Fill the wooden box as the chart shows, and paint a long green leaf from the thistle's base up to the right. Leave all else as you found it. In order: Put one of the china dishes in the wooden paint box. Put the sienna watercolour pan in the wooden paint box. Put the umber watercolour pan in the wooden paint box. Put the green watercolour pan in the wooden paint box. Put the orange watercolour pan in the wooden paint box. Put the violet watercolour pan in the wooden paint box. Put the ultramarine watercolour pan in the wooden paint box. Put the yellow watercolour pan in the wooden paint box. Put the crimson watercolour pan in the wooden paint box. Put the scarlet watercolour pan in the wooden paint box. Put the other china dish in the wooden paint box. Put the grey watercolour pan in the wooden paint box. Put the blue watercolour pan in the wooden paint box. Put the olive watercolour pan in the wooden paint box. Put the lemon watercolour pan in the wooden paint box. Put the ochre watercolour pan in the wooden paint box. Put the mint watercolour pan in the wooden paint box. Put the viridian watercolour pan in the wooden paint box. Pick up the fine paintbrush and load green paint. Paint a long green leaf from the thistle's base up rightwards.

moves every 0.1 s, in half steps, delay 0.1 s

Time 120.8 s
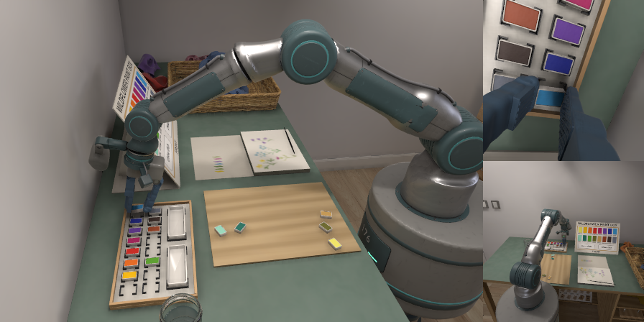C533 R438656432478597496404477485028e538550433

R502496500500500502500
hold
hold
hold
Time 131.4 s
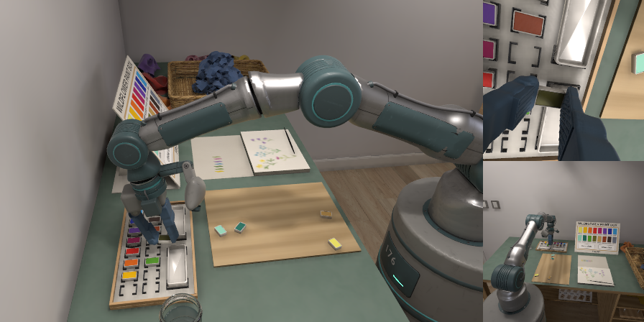C533 R467651403524597503596476510028e543563406

R488522498
R498510500
hold
hold
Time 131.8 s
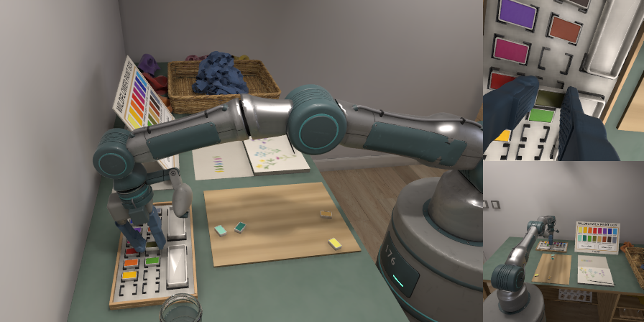C533 R461655402523597504596477515028e540573406

R502502502
R502508502
R504510502
R504506500
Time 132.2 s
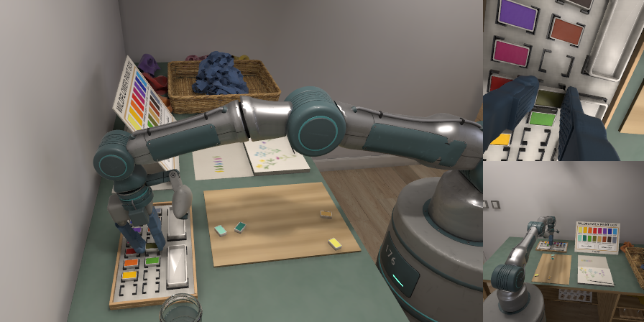C533 R461657402523597504596477515028e540574406

R504504500
hold
R504500500
hold
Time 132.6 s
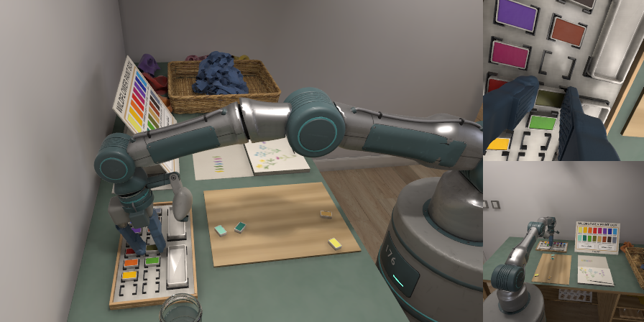C533 R461658402523597504596477515028e540574406

hold
hold
hold
R506498500
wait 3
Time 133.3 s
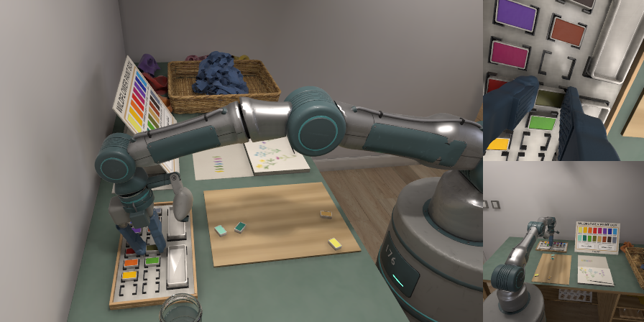C533 R461658402522597504596477515028e540574406

R506498500500500498503
hold
R504492500
R504480500
